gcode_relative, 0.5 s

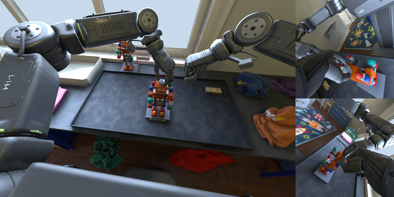R 457 -98 269, 0 9 -100, -2 100 9, 0, tips 29 55 86, 17 35 53, 4 34 53, -8 31 50, -18 32 46. L 464 -1 245, 0 -1 -100, 58 82 -1, 20, tips 12 -25 104, 20 -58 105, 5 -56 104, -9 -36 47, -18 -35 43. Base. Camera 130 9 555, 61 9 -79, 14 -99 0

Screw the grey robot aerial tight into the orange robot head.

T1 G91 G1 X-0.4 Y0.6 Z0.2
T2 G91 G1 X-0.9 Y-0.1 Z0.3 A0.1 B0.0 C45.1 S26.1
T2 M100 (thumb) -0.5 10.0 2.3
T2 M100 (index) 1.0 -9.2 2.1
T2 M100 (middle) -0.2 -7.0 0.7
